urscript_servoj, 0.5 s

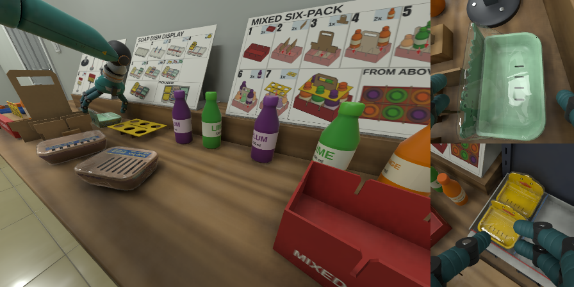R joints 8 96 44 113 -70 83 -92, 433 -370 291, 46 32 -83, 57 -82 0, 23, tips 0 -20 145, 12 19 146, -12 20 146. L joints 74 86 -71 64 -116 80 -11, 468 724 44, -12 60 -79, 95 -16 -27, 112, tips 0 65 145, 12 -64 147, -12 -63 147. Torso joints 429. Base. Head 30 26. Camera 182 46 174, 78 45 -44, 50 -87 0
servoj([0.1398, 1.6686, 0.7761, 1.9719, -1.2236, 1.4429, -1.6120]) # right
rq_move(209) # right
set_thumb([0.000, -0.020, 0.145]) # right
set_index([0.012, 0.019, 0.146]) # right
set_middle([-0.012, 0.020, 0.146]) # right
servoj([1.2866, 1.5036, -1.2360, 1.1129, -2.0263, 1.3913, -0.1861]) # left
rq_move(29) # left
set_thumb([0.000, 0.065, 0.145]) # left
set_index([0.012, -0.064, 0.147]) # left
set_middle([-0.012, -0.063, 0.147]) # left
set_torso([0.429])
set_base([0.000, 0.000, 0.0000])
set_head([0.5200, 0.4552])

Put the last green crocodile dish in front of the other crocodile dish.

rq_move(208) # right
set_thumb([0.000, -0.021, 0.145]) # right
set_index([0.012, 0.020, 0.146]) # right
servoj([1.2570, 1.4711, -1.2429, 1.0844, -2.0333, 1.3527, -0.1696]) # left
set_middle([-0.012, -0.064, 0.147]) # left
